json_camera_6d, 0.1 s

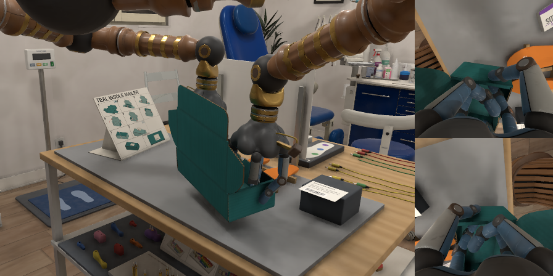R 106 131 887, -10 96 27, -97 -16 19, 35, tips 0 -24 182, -25 1 116, 0 30 179, -34 0 179. L -21 33 1109, -10 96 27, 22 -25 94, 36, tips 0 26 161, -26 0 112, 0 -30 179, -29 -1 179. Base. Camera 1308, 3 -96 -29
{"right": {"position": [0.106, 0.131, 0.887], "rotation": [-0.220, 0.248, -0.944, -0.970, -0.155, 0.186], "gripper": 0.035, "thumb": [0.000, -0.024, 0.182], "index": [-0.025, 0.001, 0.116], "middle": [0.000, 0.030, 0.179], "ring": [-0.034, 0.000, 0.179]}, "left": {"position": [-0.021, 0.033, 1.109], "rotation": [-0.971, -0.152, 0.184, 0.218, -0.247, 0.944], "gripper": 0.036, "thumb": [0.000, 0.026, 0.161], "index": [-0.026, 0.000, 0.112], "middle": [0.000, -0.030, 0.179], "ring": [-0.029, -0.001, 0.179]}, "base": [0.000, 0.000, 0.000]}

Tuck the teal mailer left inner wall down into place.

{"right": {"position": [0.105, 0.132, 0.888], "rotation": [-0.219, 0.245, -0.945, -0.970, -0.156, 0.184], "gripper": 0.042, "thumb": [0.000, -0.033, 0.181], "index": [-0.026, 0.000, 0.113], "middle": [0.000, 0.030, 0.179], "ring": [-0.031, 0.000, 0.180]}, "left": {"position": [-0.020, 0.033, 1.109], "rotation": [-0.971, -0.152, 0.184, 0.218, -0.249, 0.944], "gripper": 0.032, "thumb": [0.000, 0.022, 0.163], "index": [-0.026, 0.000, 0.113], "middle": [0.000, -0.030, 0.179], "ring": [-0.030, 0.001, 0.179]}, "base": [0.000, 0.000, 0.000]}
